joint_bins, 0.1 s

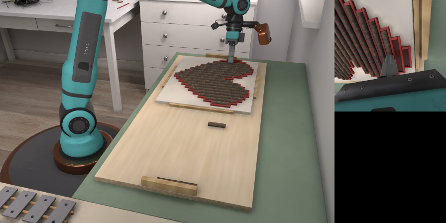R joints -14 12 103 -10 72 38, 708 124 52, -7 -18 -98, 34 92 -20, 0. Camera 371 -1155 603, 4 85 -52, 100 -6 -2

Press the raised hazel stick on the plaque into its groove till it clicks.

129 127 127 128 130 128 0
